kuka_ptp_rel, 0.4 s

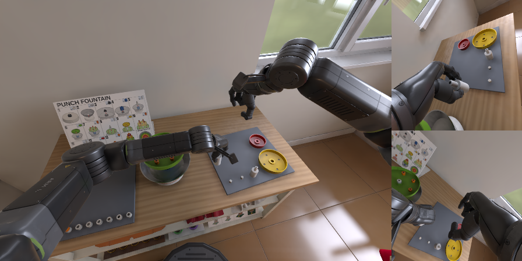R joints 80 45 -62 114 65 -85 43, 476 -140 1131, 0 1 -100, 94 34 0, 25, tips 16 19 106, 16 75 108, 6 44 75, -10 41 66, -21 39 59. L joints 63 13 -82 96 37 -66 47, 448 -92 916, 1 0 -100, -79 61 -1, 22, tips 15 -28 124, 24 -65 125, 6 -66 125, -10 -41 57, -21 -40 52. Torso joints 366. Base. Head 0 46. Camera 75 -2 1459, 69 0 -72, 0 -100 0

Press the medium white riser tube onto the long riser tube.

R: PTP_REL {A1 0.14, A2 0.01, A3 0.09, A4 -0.03, A5 0.15, A6 -0.10, A7 -0.05}
R: GRIP(25.3)
L: PTP_REL {A1 3.94, A2 13.36, A3 3.85, A4 9.31, A5 9.11, A6 -0.38, A7 -5.52}
L: GRIP(7.5)
L: SET_ring({ring_x 0.3, ring_y -1.0, ring_z -1.0})
L: SET_little({little_x -0.6, little_y -1.3, little_z -1.0})
SET_torso({t1 -1.2})
